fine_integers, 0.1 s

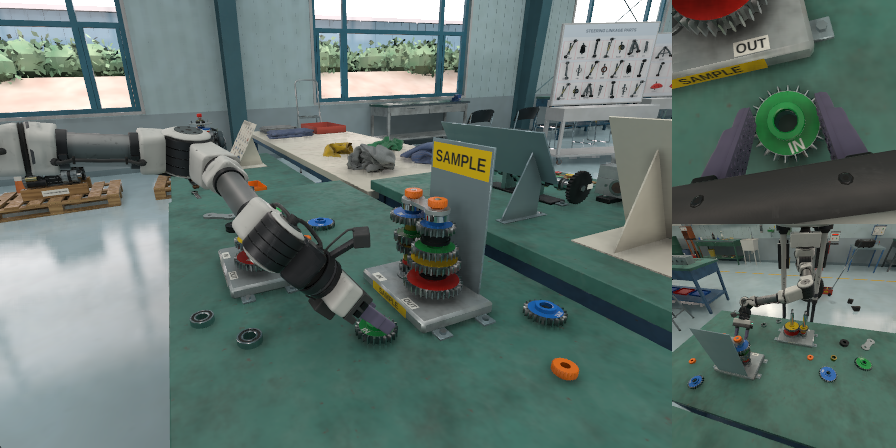R 742 -418 36, 68 -18 -72, -25 -97 1, 52. Base. Camera 382 -800 389, 56 75 -35, 79 -61 -3
74165,-41825,3561,27966,-3417,11377,5246,0,0,0

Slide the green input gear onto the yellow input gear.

74163,-41817,3450,27973,-3417,11379,5246,-2,-9,1
